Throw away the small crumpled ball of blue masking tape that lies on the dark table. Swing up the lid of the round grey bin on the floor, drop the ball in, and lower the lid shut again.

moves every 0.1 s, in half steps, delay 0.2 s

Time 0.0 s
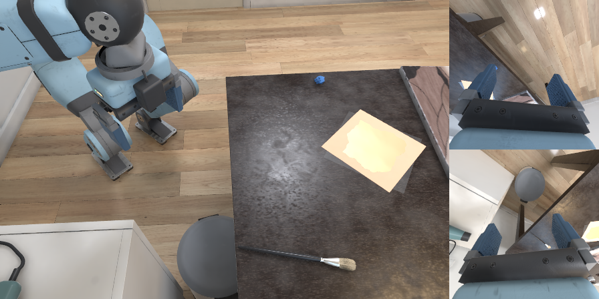C554 R465589332500600500569500573094e365553327 L552587447500600500569500573094e539553546

hold
R500502500 L500502500
R500510500e500510500 L500510500e500510500
R500520500e500522500 L500522500e500522500
R500530500e500532500 L500530500e500532500
R500538500e500538500 L500538500e500538500
R500546500e500542500 L500546500e500542500
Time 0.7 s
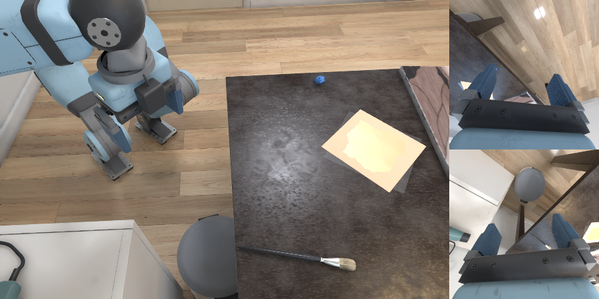C554 R465590332500600500569500573094e365556327 L552588447500600500569500573094e539556546

R500554500e500546500 L500554500e500546500
R500550500e500546500 L500550500e500546500
R500546500e500546500 L500546500e500546500
R500542500e500544500 L500542500e500544500
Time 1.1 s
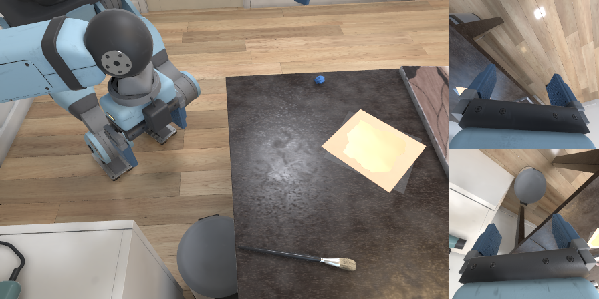C554 R465600332500600500569500573094e365565327 L552598447500600500569500573094e539565546

R500542500e500544500 L500542500e500544500
R500546500e500544500 L500544500e500544500
R500546500e500544500 L500546500e500544500
R500544500e500544500 L500544500e500544500
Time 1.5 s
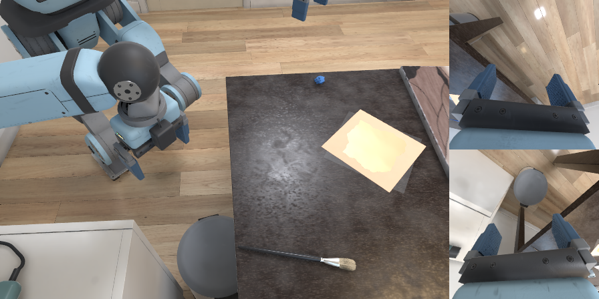C554 R465611332500600500569500573094e365575327 L552609447500600500569500573094e539575546

R500544500e500544500 L500544500e500544500
R500544500e500544500 L500544500e500544500
R500542500e500544500 L500542500e500544500
R500540500e500542500 L500540500e500542500
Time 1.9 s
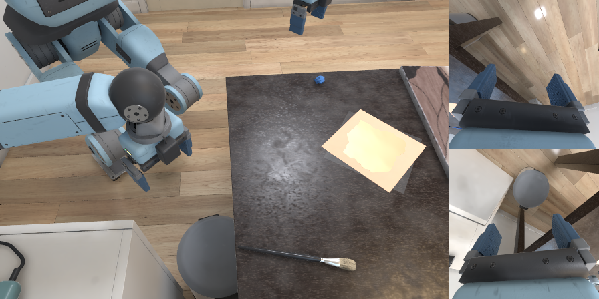C554 R465621332500600500569500573094e365585327 L552619447500600500569500573094e539585546

R500540500e500542500 L500540500e500540500
R500542500e500542500 L500542500e500540500
R500544500e500542500 L500542500e500542500
R500542500e500540500 L500540500e500542500
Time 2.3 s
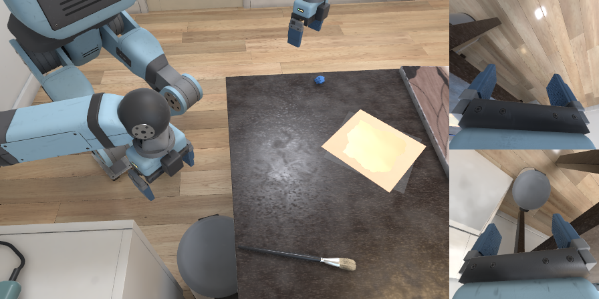C554 R465629332500600500569500573094e365594327 L552628447500600500569500573094e539594546

R500538500e500540500 L500540500e500540500
R500538500e500540500 L500540500e500540500
R500536500e500538500 L500536500e500540500
R500530500e502536501 L500530500e501536498
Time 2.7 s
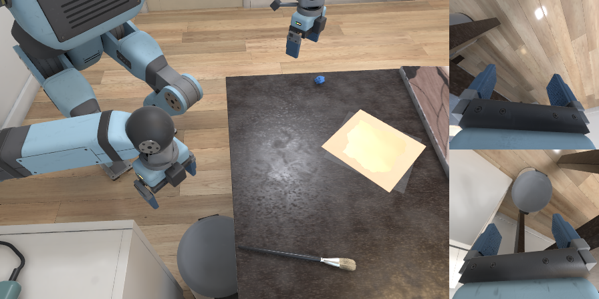C554 R465640332500600500569500573094e365603327 L552638447500600500569500573094e539603546

R500520500e503528499 L500522500e501528498
R500512500 L500512500
hold
L500500500
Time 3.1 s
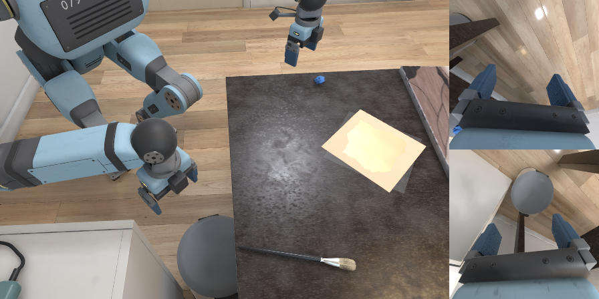C554 R465646332500600500569500573094e365611327 L552645447500600500569500573094e539611546

hold
hold
hold
R490490505511510491496 L500500527
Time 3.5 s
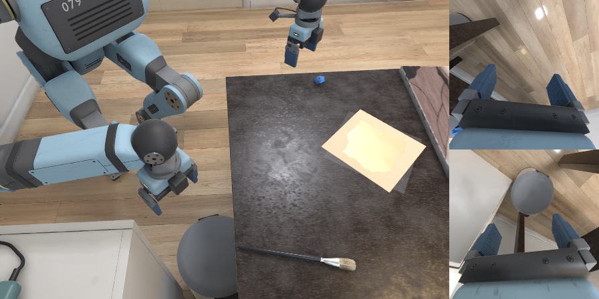C554 R465647332500600500569500573094e365611327 L552645447500600500569500573094e539611546

R477480512524520483492 L499500556
R469474518533526475500 L498498579
R468474521538532472495 L497500589
R467476523542536473500 L496502591
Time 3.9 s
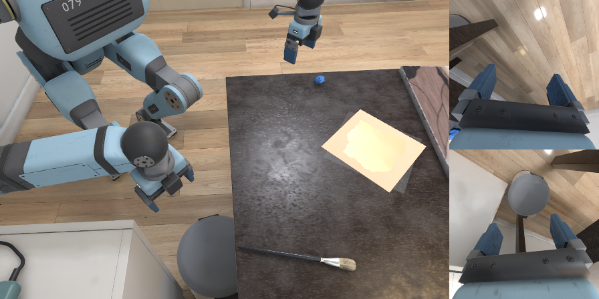C554 R463645333505600506572493569088e360613326 L552645452500600500568500573094e538611552

R467480525543536476496 L498500585
R471486526544538480500 L498500566
R475492528545540483497 L498500546
R476498528545540485500 L501502523
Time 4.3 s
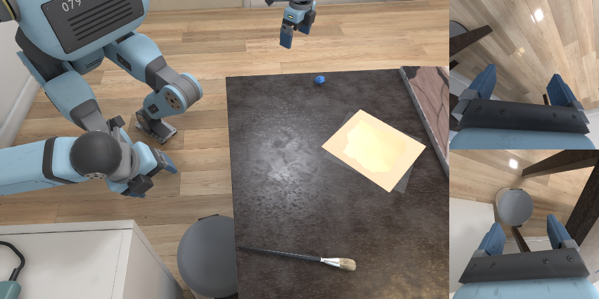C554 R455639338531589533582457538077e343619326 L551645473500600500569500573094e533606571

R478504529545540485496
R481510528546540487500 L500500500
R484514524545540489497
R487516521545540491500
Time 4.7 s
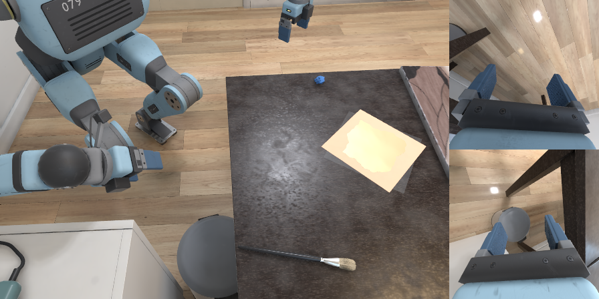C554 R450638344554570546581441495070e327626329 L551645479500600500569500573094e530604577

R490520520544540493496
R491526516544540493500
R494524513542538494500e457510518
R498516508526524498500e473484500
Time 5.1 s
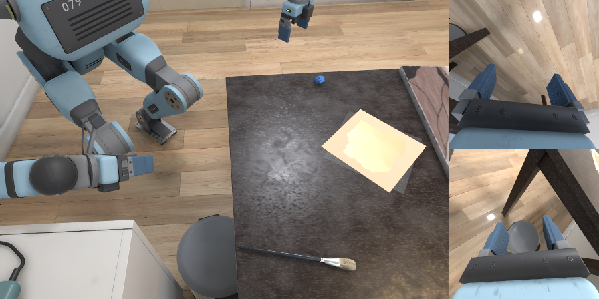C554 R447642349573550547569446451063e314631334 L551645479500600500569500573094e531604577

R499506502509508499500e488462486
Re498452480
Re502454482
Re503454482
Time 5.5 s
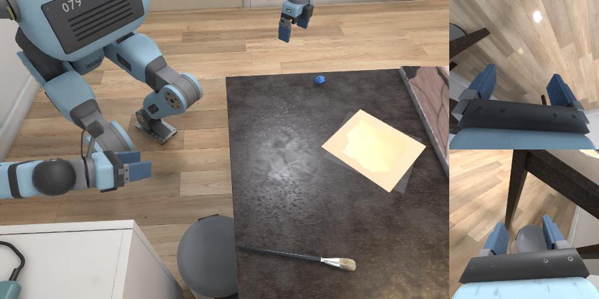C554 R446645351582538542556457429063e308629335 L551645479500600500569500573094e531605577

Re503456484
Re502458486
Re504460487
Re506460487
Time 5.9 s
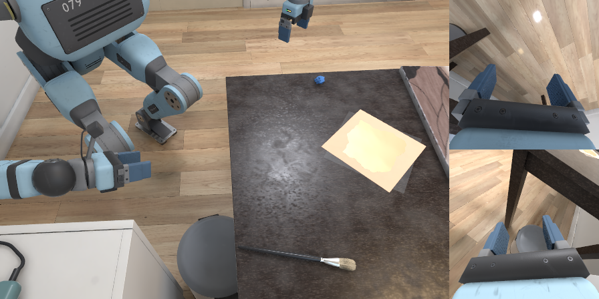C554 R446645351582538542556457429063e308619331 L551645479500600500569500573094e531605577

Re506462489
Re509464490
R499508502511510499500
R497520503530526499500e486508506
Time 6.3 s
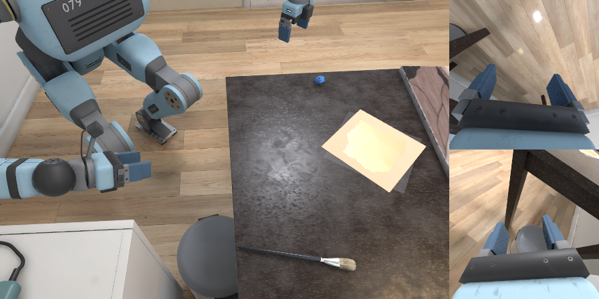C554 R446645351582538542556456429063e310610328 L551645479500600500569500573094e531605577

R495530503540538498500
R498532499543542497500
R499534497545542497500
R498536493545544497500
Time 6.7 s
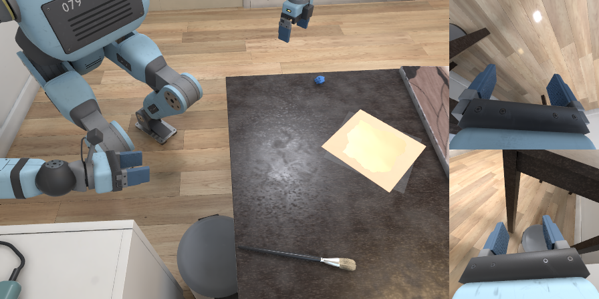C554 R446649351589531533542471414063e308610329 L551645479500600500569500573094e531605577

R499538491542544499500
R500540492542544499500
R500540487542544499500
R498542485540546500500
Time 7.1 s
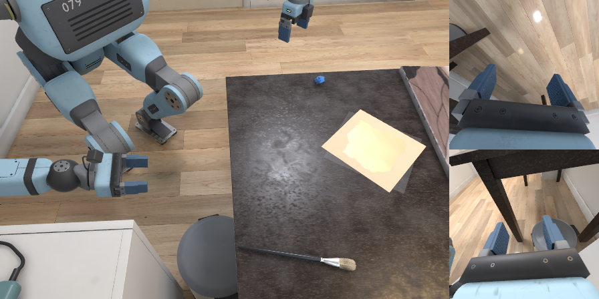C554 R445656350597522514515499401063e304623334 L551645479500600500569500573094e531605577

R499544483540548500500
R501546484538548499500
R500552481538548499500
R498554479535548501500
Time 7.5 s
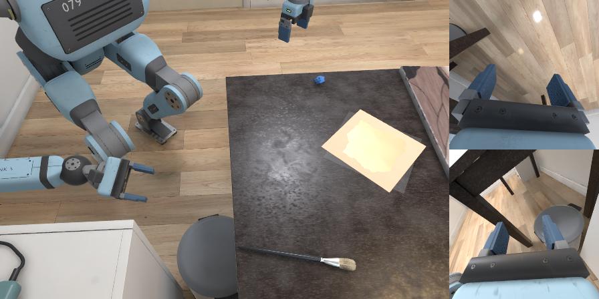C554 R445666347596522483476534409063e304636340 L551645479500600500569500573094e531605577

R499558477535550503500
R500564473533552502500
R501574469531552501500
R503584465529554503500
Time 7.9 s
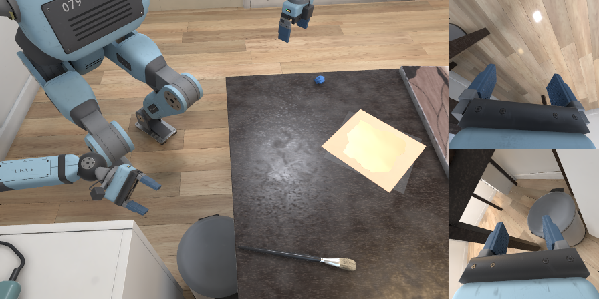C554 R445678342584532457447556437063e308649346 L551645479500600500569500573094e531605577

R504592461526552504500
R506596456522544505500
R509596452516536503500e552540527
R513592454511526504500e552530523
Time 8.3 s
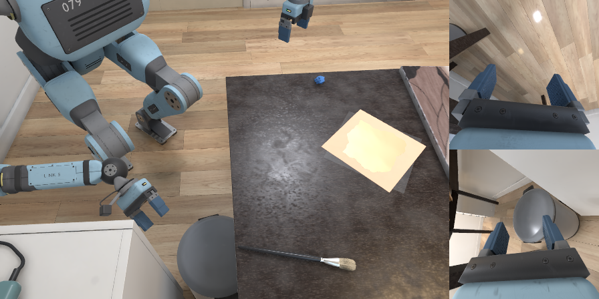C554 R445697334562545436428565476063e318663355 L551645479500600500569500573094e531605577

R516574457506516502500e545520516
R518550464502506501500e536512507
R515528473
hold
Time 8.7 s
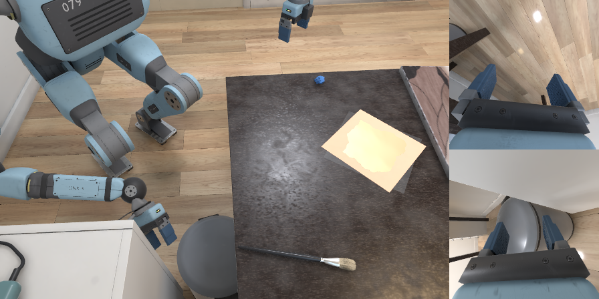C554 R447716324547553429424565498063e328670361 L551645479500600500569500573094e531605577

R501500498500500500500
hold
hold
R515522498
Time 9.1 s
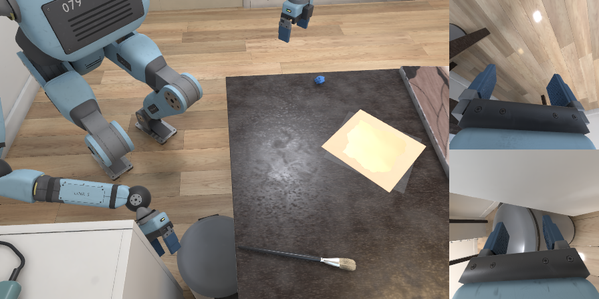C554 R449720321546553429423564498063e331671361 L551645479500600500569500573094e531605577

R528544498500498500500
R532542499
R529526501
R527512502
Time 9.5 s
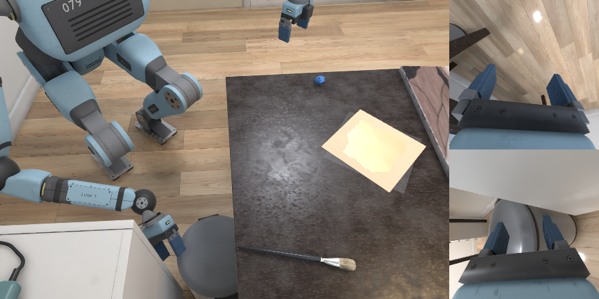C554 R453726321547553429423564498063e335672363 L551645479500600500569500573094e531605577

R520504502
R511500499
R506498500498498499500
R504494501494498498500
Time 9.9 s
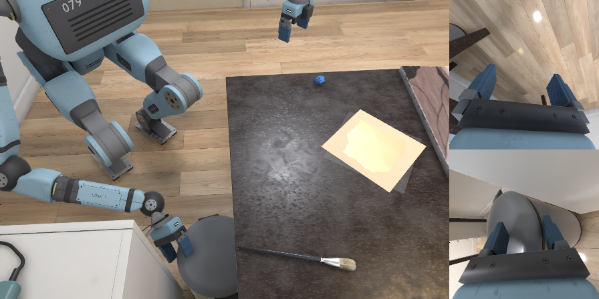C554 R458728321547553429424564498063e342674364 L551645479500600500569500573094e531605577

R501490503492498498500
R501486504491496495500
R501484504490496491500
R500480506490494486500
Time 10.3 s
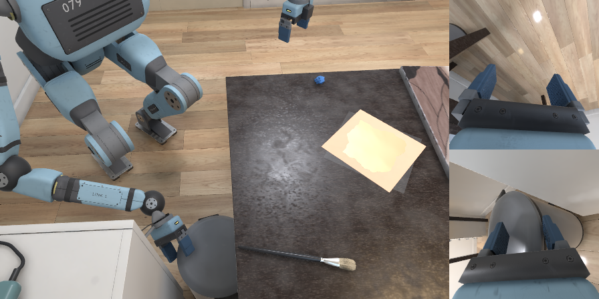C554 R459727321548549428424565494063e342674365 L551645479500600500569500573094e531605577

R500474508486492483500
R499470510481490481500
R498468514476488478500
R497466518474484475500
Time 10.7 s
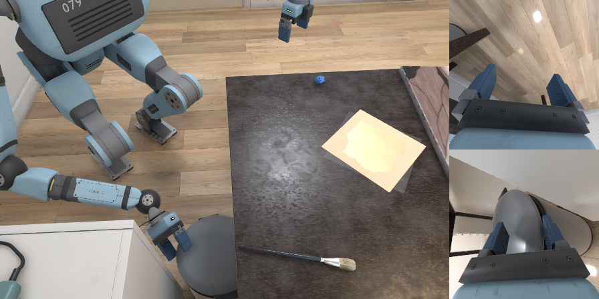C554 R458724322555539426430570486064e338675366 L551645479500600500569500573094e531605577

R498466520474482477500
R498466520474482477500
R497468522473482479500e484490491
R497468524469484486500
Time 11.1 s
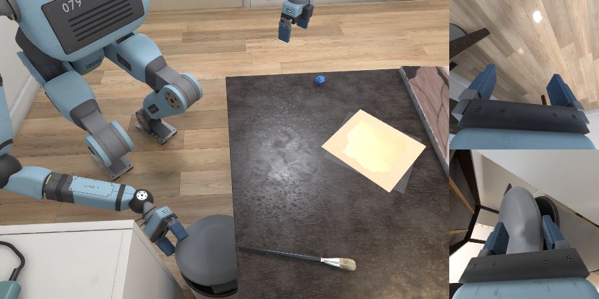C554 R457718326567516428445576465064e332676368 L551645479500600500569500573094e531605577

R497468529467484492500
R496470532464486495500
R496472534463488497500
R496476539463490499500
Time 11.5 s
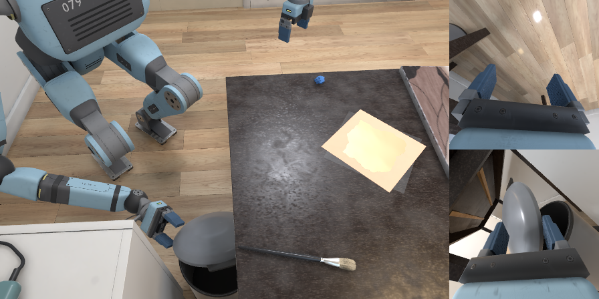C554 R455711332577491437459568440063e329674366 L551645479500600500569500573094e531605577

R494480540462490501500
R493482542464490501500
R493486542464492501500
R492492539466494502500
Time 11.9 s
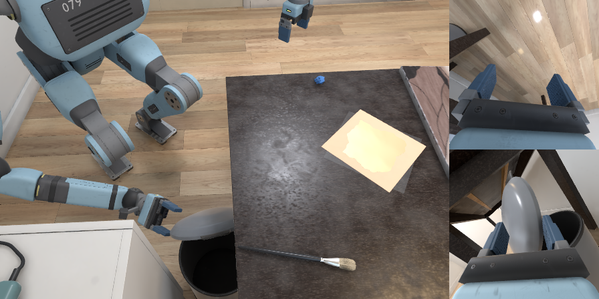C554 R454706340582475448464548420063e327672364 L551645479500600500569500573094e531605577

R493496536470494501500
R495498528477496501500
R497500522483498501500
R497500518487498500500
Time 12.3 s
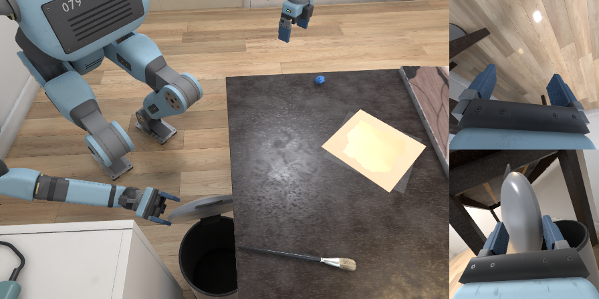C554 R452704348584464459467527409063e326672363 L551645479500600500569500573094e531605577

R498502512490498499500
R500502506
hold
hold
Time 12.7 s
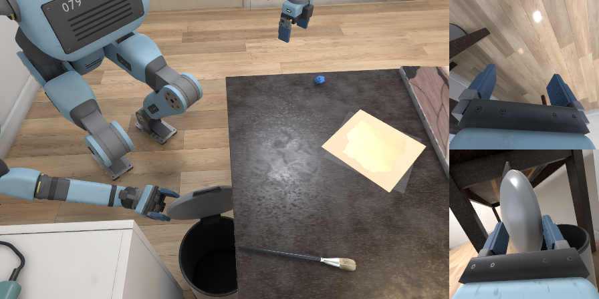C554 R451704352584460463468518407063e326672364 L551645479500600500569500573094e531605577

hold
R476510511500500500518
R449518524499500502509
R431508533501500504500
R427484538503500509494
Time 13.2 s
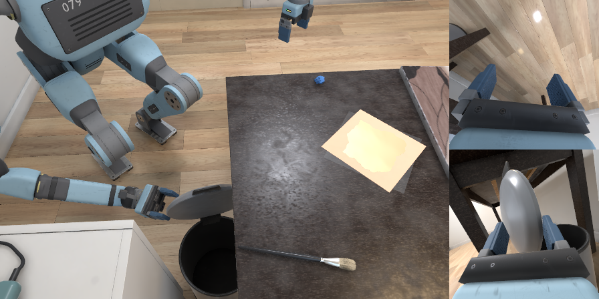C554 R449705353584460463468518407063e325672364 L551645479500600500569500573094e531605577

R444450537506500514500
R467420532507500519495e431456480
R488406526506500521500
R501402523508498521500
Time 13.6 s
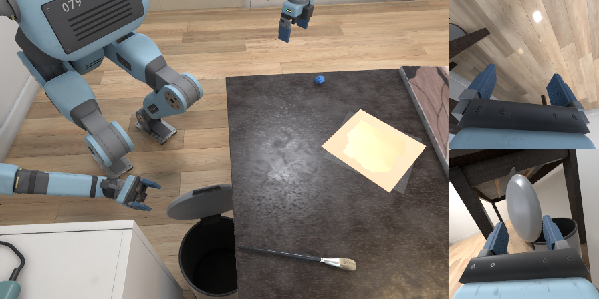C554 R435702361587468462467518408063e309667364 L551645479500600500569500573094e531605577

R514404521507500523500
R525406520507500525500e495480482
R535408522509500526500e520482469
R542412520511500526500e543480457
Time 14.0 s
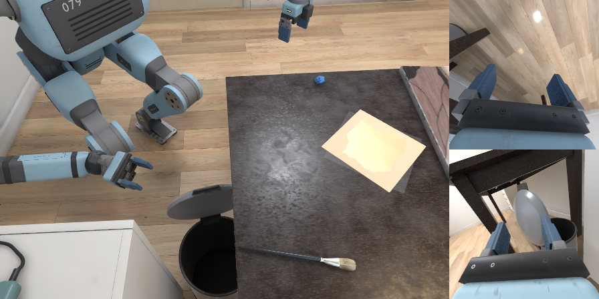C554 R435681366591486461463517409058e300660361 L551645479500600500569500573094e531605577

R548416519510498528500e564480449
R555418519510498528500e584478447
R561424519510500528500
R565428519510500528500
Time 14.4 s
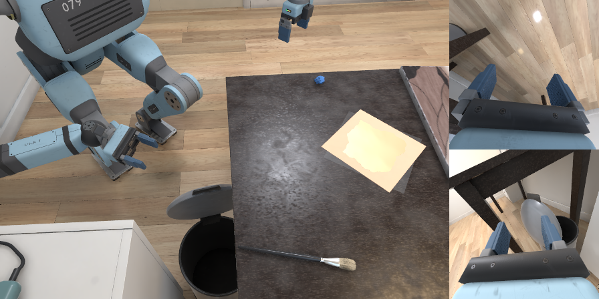C554 R442663370592504460460516410058e308656352 L551645479500600500569500573094e531605577

R567432519509498530500
R571434520509498530500
R575438522510500528500
R579442523510500528500
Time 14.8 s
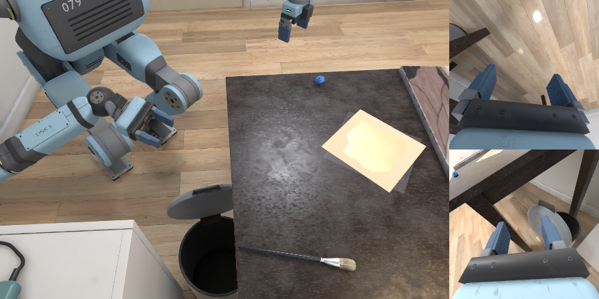C554 R456646374589527462458514411058e333651342 L551645479500600500569500573094e531605577

R581446523510500528500
R583450524511500526500
R586456525509500526500
R588460526509500526500
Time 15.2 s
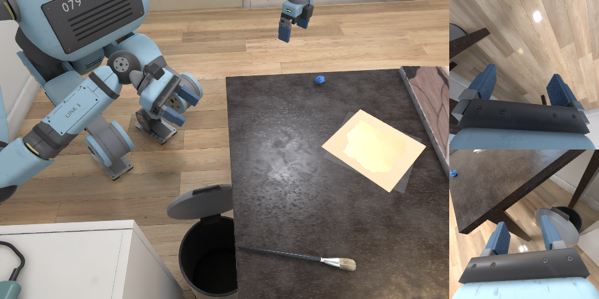C554 R475631380579551466455510411058e364643340 L551645479500600500569500573094e531605577

R590466528509500524500
R592470529507500523500e608458544
R594476528507500523500
R596480528508500521500
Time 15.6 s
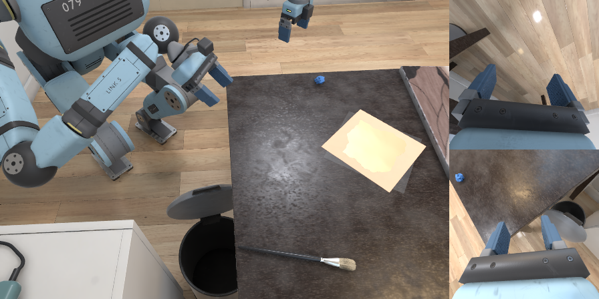C554 R495622386567567470453507412058e390633345 L551645479500600500569500573094e531605577

R596484528507500519500
R596488528507500517500
R598492529505500516500
R598494529505500516500
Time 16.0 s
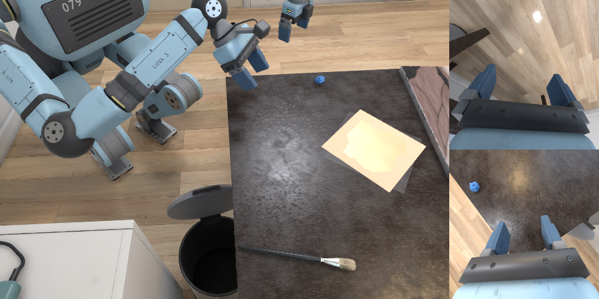C554 R516618392555580474453503412058e412622358 L551645479500600500569500573094e531605577

R598496529506500514500
R598500529505500512500
R588506526503500509500
R576512524502500507500e546434592
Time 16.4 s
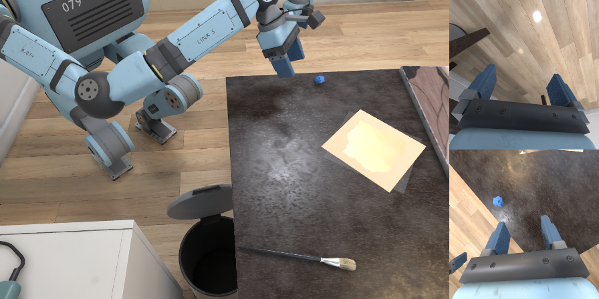C554 R538616399543588478453501412058e430609376 L551645479500600500569500573094e531605577

R556518516501500504500e528428565
R529520507e514442528
R514522502499500497500e502442501 Le500500500
R508522494e499440496
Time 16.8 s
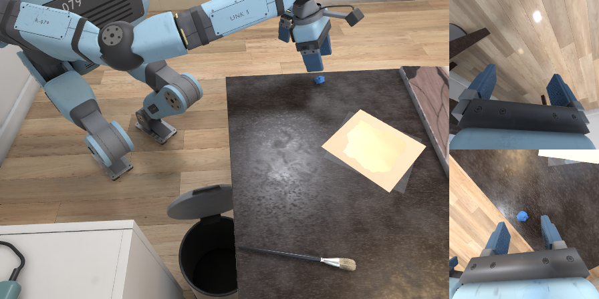C554 R554619405536591480453500412058e440594396 L551645479500600500569500573094e531605577

R503510490501502498500e497464495
hold
R501502498
hold
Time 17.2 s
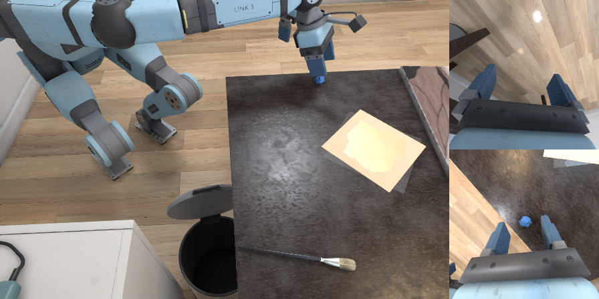C554 R556622405537591480453500412058e440583396 L551645479500600500569500573094e531605577

hold
hold
R500500500500500500496
hold
R500500500500500500496
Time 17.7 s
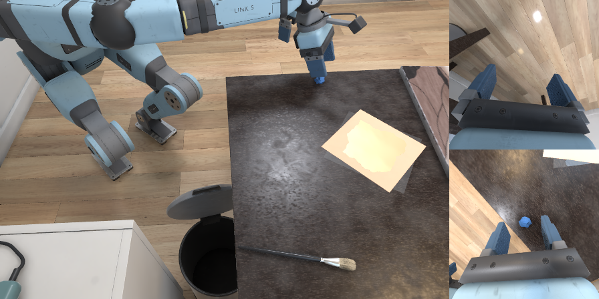C554 R556622405537591480452500412058e440583396 L551645479500600500569500573094e531605577

hold
R500500500500500500495
hold
hold
